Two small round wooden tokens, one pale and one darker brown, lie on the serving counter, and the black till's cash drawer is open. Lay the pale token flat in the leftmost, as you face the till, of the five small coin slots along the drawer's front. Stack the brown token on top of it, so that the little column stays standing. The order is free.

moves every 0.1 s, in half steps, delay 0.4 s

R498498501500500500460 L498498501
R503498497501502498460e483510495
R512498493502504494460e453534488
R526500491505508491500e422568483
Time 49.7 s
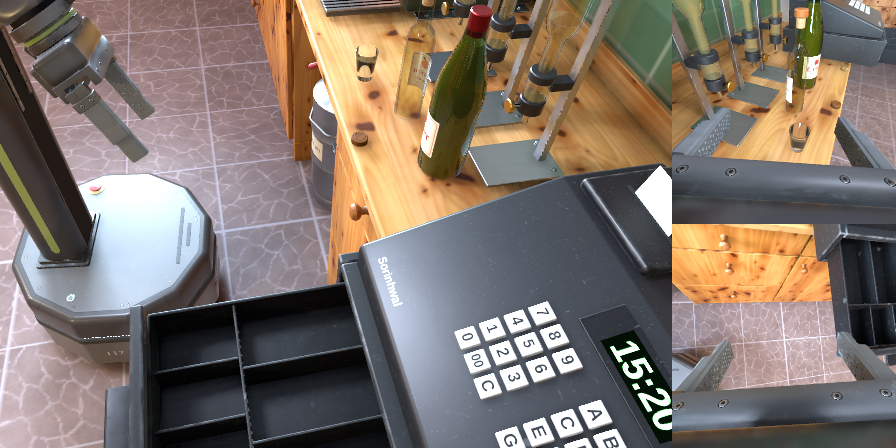C550 R449610376552584485519471406110e400509341 L516614496554531422417507445110e414610539

R537502488508512488460e410596486
R548506487510514486463
R555512490510516486500
R563518492512518489500
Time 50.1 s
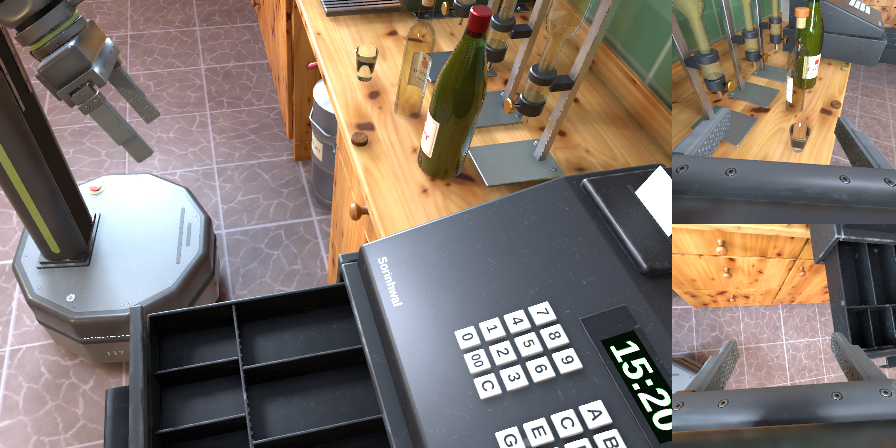C550 R452610375554583484516471406090e396512340 L516614496554531422417507445110e414610539

R568524495511520491500
R576528498509520490500
R580534499509520492500
R585538501508522494500
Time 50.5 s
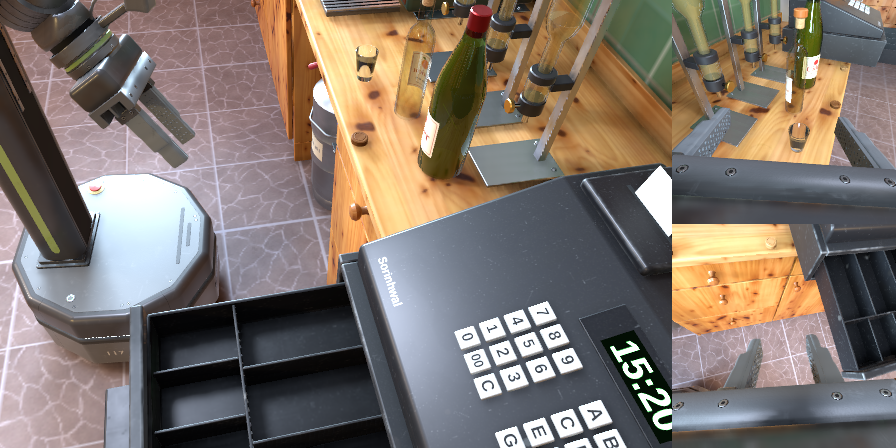C550 R463613372560579484503478402046e378537339 L516614496554531422417507445110e414610539

R591542502506526495500
R593544503506526495500
R595544504506526495500
R593544503504528495500
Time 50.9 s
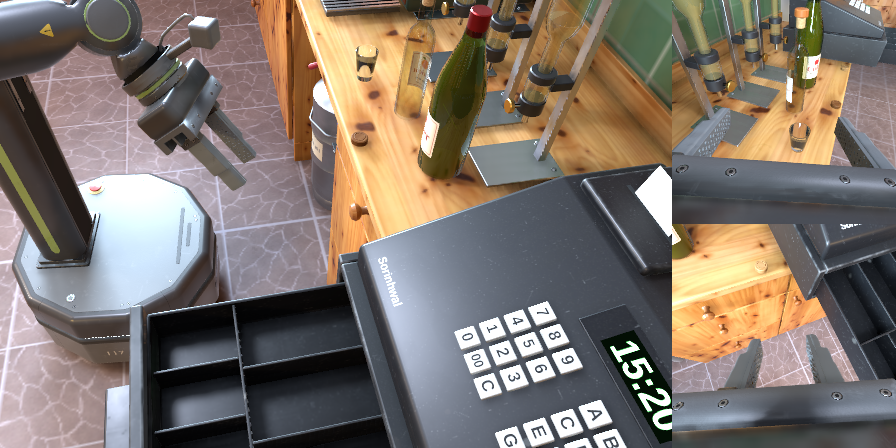C550 R481620371561577480486486402046e379572349 L516614496555531422417507445110e414610539

R593542503504528495500
R591540502506528495500
R592540500506528493500
R580538499506526493500
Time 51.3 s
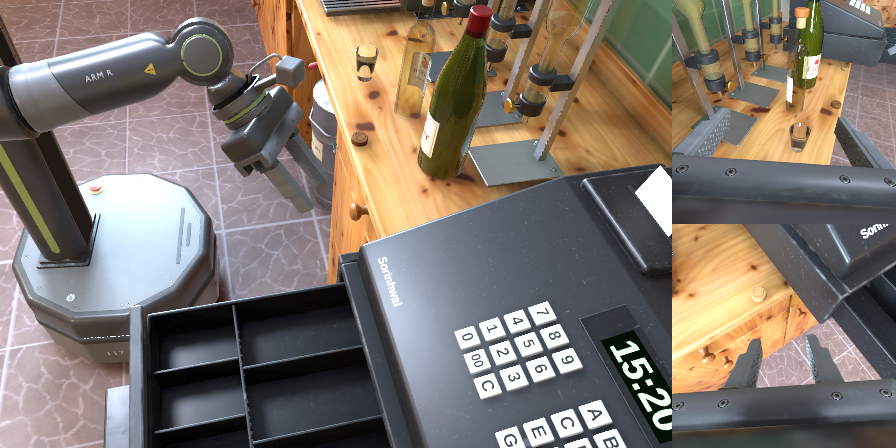C550 R503631372559576473467491406046e396596369 L516614496555531422417507445110e414610539

R558532494504522495500
R531518493501514496500
R508504494
R497498497501502498500
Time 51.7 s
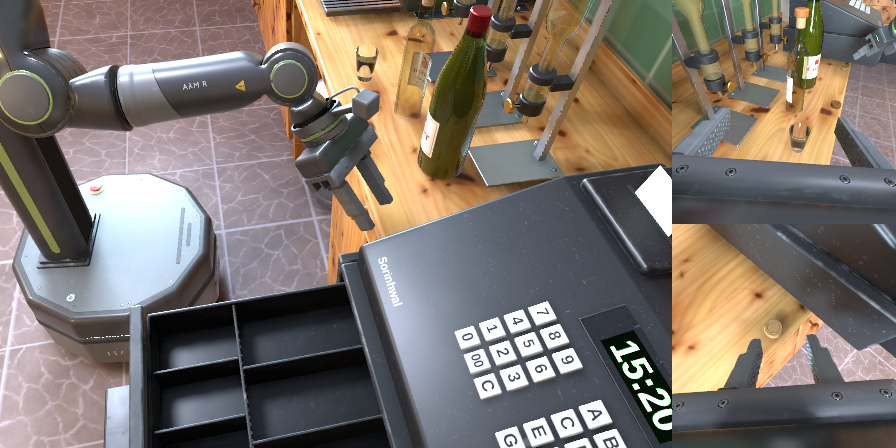C550 R524641373555576465449497414046e418603386 L516614496555531422417507445110e414610539

hold
hold
hold
hold
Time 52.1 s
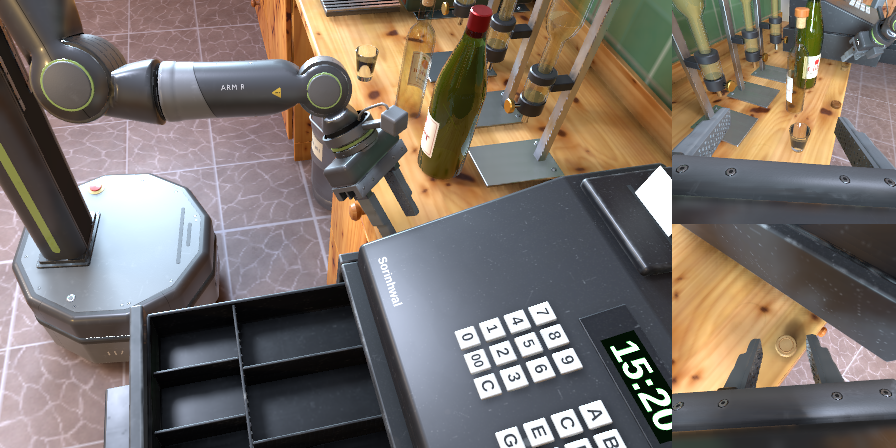C550 R530645372553576462442500419046e427602392 L516614496554531422417507445110e414610539

R496494499
hold
hold
hold
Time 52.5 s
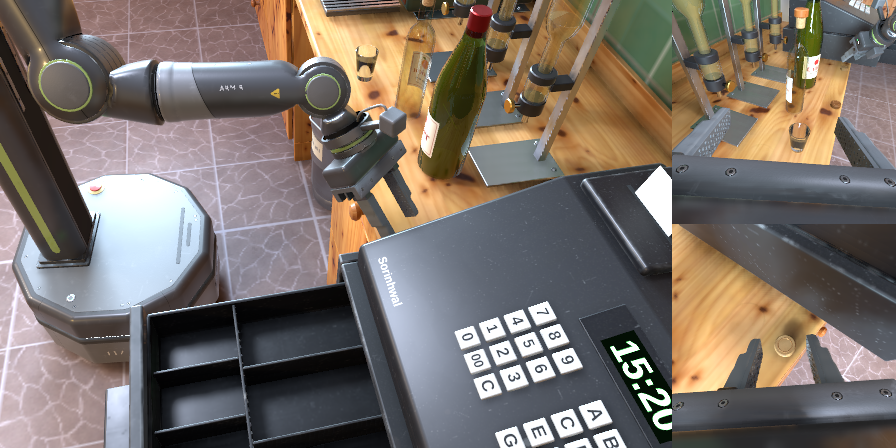C550 R530645372553576462442500419046e427602391 L516614496554531422417507445110e414610539

R499500502
R504512499503500505500
R512522495507500511500
R512526495509500513500
R507524498509498513500
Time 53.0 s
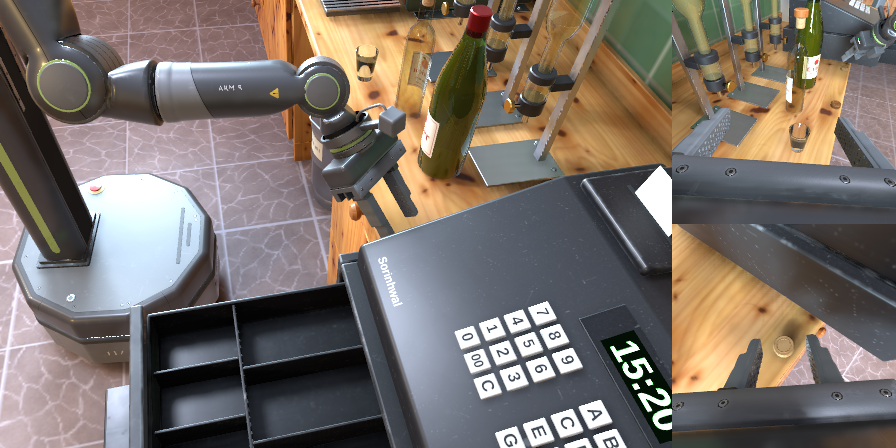C550 R530644371553576462442500419046e427602391 L516614496554531422417507445110e414610539

R500520500508498509500
R498516501505500506500
R496516501503500505500
R498514501
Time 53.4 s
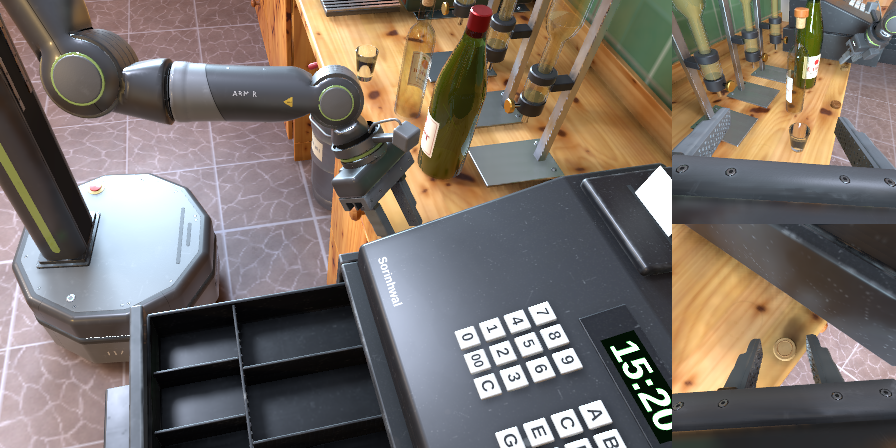C550 R532648370549580464442500419046e432599392 L516614496554531422417507445110e414610539

hold
R499500502
hold
R497496503500500500460
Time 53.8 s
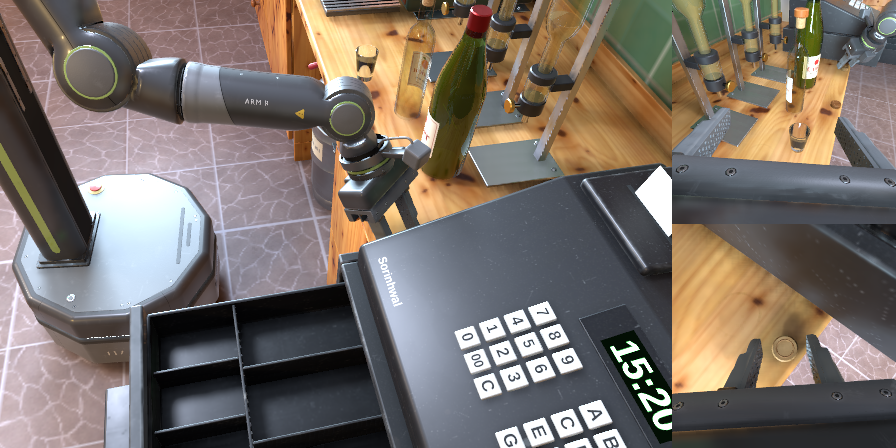C550 R533654370543585469442500418046e436598392 L516614496554531422417507445110e414610539

R497496503500500500460
R498498501500500500460
R498498501498500499460
hold
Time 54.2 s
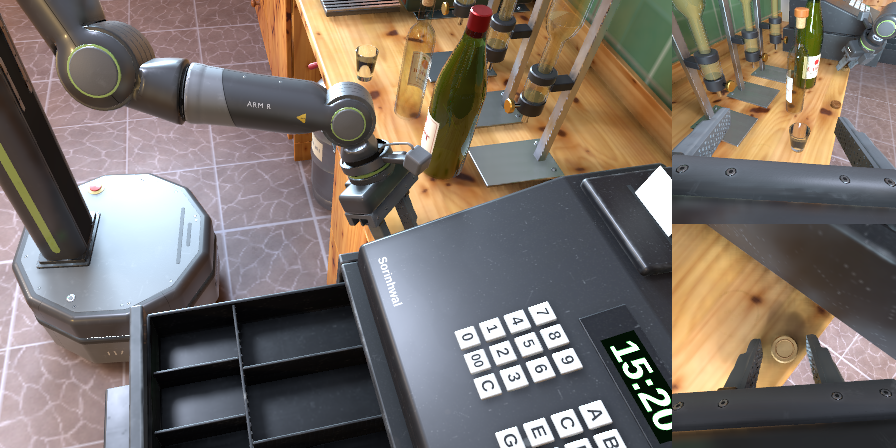C550 R533655370543585469442500418046e436598393 L516614496554531422417507445110e414610539

hold
hold
hold
hold
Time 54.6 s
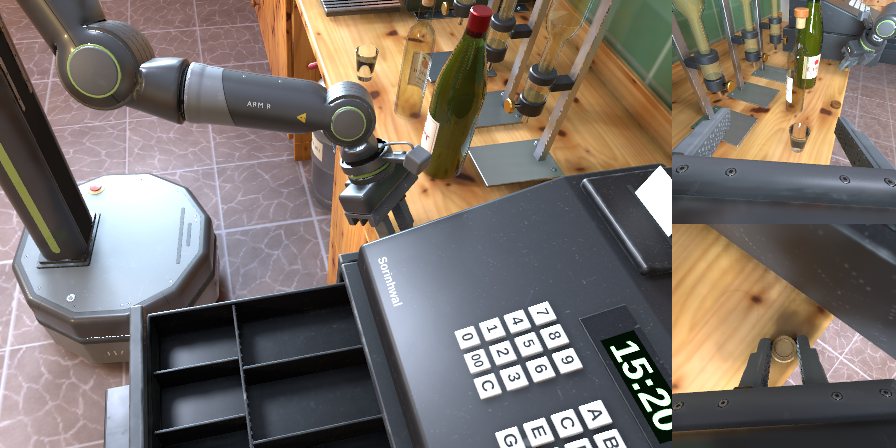C550 R533655370543585469442499418026e436598393 L516614496554531422417507445110e414610539

hold
hold
hold
R498496501
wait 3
R498478501501506496500
R498458499498510493500
R497444497494514492500
R497438497491518489500
R499446498491516489500
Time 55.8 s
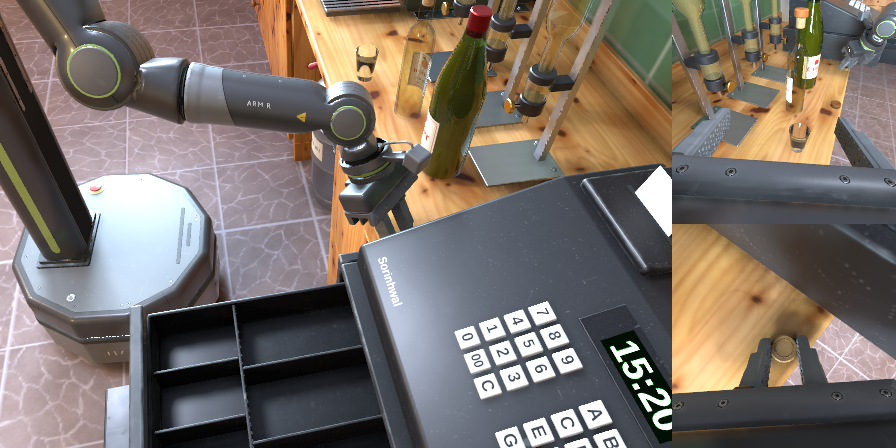C550 R533655370543585469442500419026e436598393 L516614496554531422417507445110e414610539

R498462499493510494500
R498478499497506497500
hold
hold
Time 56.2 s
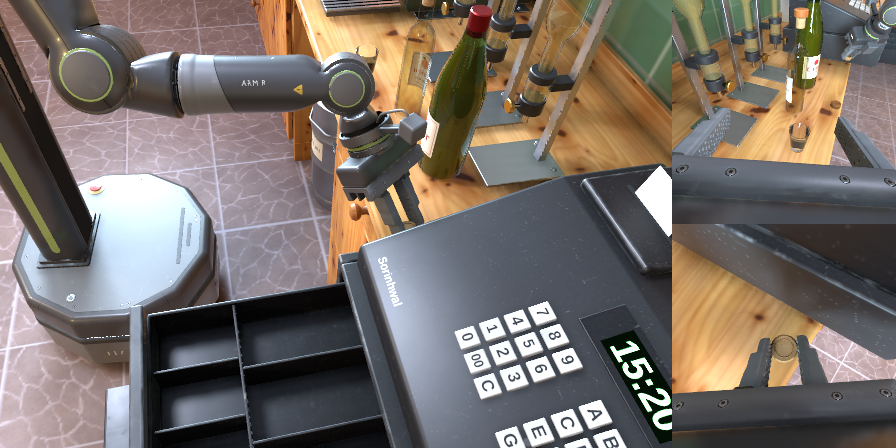C550 R533643369545580460433501426026e434598392 L516614496554531422417507445110e414610539

hold
R475492494501504498500
R448484484499508498500
R423474477501514498500
R409466475502518499500
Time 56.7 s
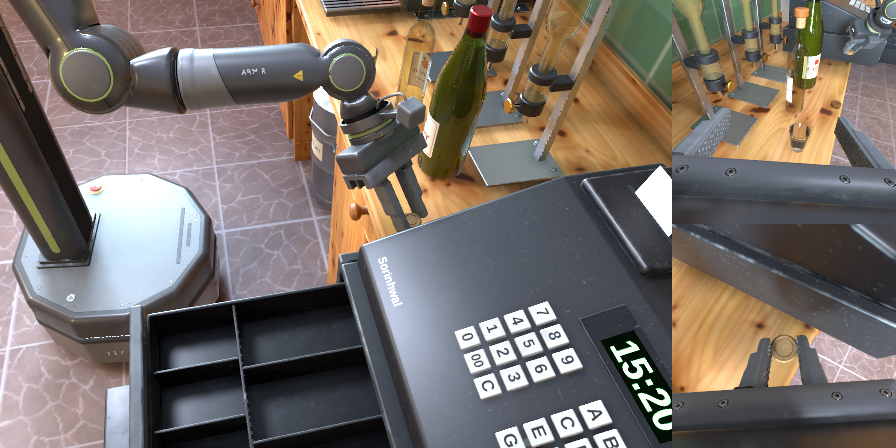C550 R533639369545578456430501428026e434599392 L516614496554531422417507445110e414610539

R404464471502520501500
R406468465500522500500
R409474456500522500500
R411480448502520499500
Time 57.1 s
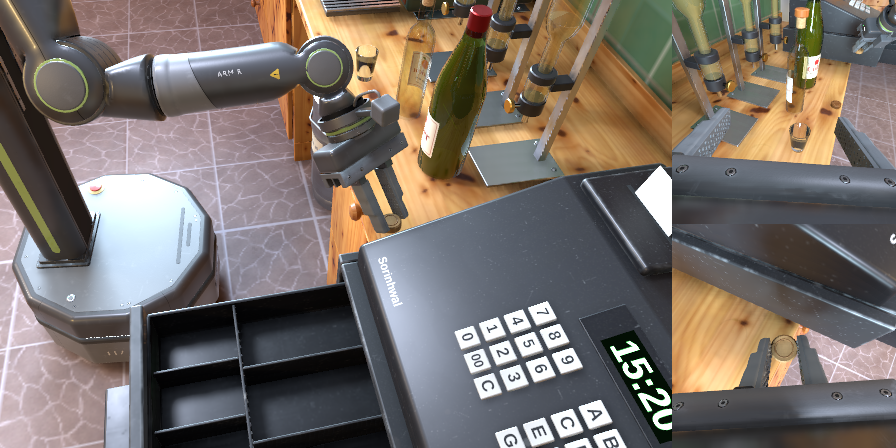C550 R523636366544577454426502433026e426600387 L516614496554531422417507445110e414610539

R418488438502518499500
R423494429502516499500
R429496424502520501500
R429498424499524504500
